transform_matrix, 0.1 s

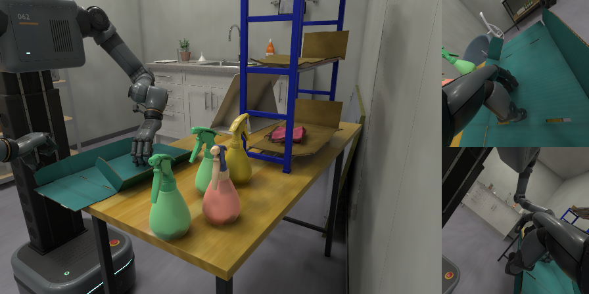R 300 -163 62, -13 59 -80, -15 78 60, 29, tips 17 15 108, 27 78 109, 6 44 75, -13 40 66. L 478 64 18, 1 0 -100, -34 94 0, 54, tips 17 -11 123, 27 -83 124, 6 -79 124, -16 -82 121. Base. Camera 1250 -614 413, -53 78 -34, 83 56 -1
right matrix: -0.980 -0.153 -0.125 0.300 -0.197 0.783 0.589 -0.163 0.008 0.602 -0.798 0.062; gripper: 0.029; thumb: 0.017 0.015 0.108; index: 0.027 0.078 0.109; middle: 0.006 0.044 0.075; ring: -0.013 0.040 0.066
left matrix: -0.939 -0.343 0.009 0.478 -0.343 0.939 0.002 0.064 -0.009 -0.001 -1.000 0.018; gripper: 0.054; thumb: 0.017 -0.011 0.123; index: 0.027 -0.083 0.124; middle: 0.006 -0.079 0.124; ring: -0.016 -0.082 0.121
base: 0.000 0.000 0.000

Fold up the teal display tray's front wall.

right matrix: -0.977 -0.162 -0.141 0.305 -0.214 0.784 0.583 -0.167 0.016 0.600 -0.800 0.030; gripper: 0.030
left matrix: -0.941 -0.340 0.000 0.475 -0.340 0.941 0.007 0.068 -0.002 0.007 -1.000 -0.001; gripper: 0.039; thumb: 0.017 -0.018 0.123; index: 0.027 -0.080 0.124; middle: 0.006 -0.080 0.124
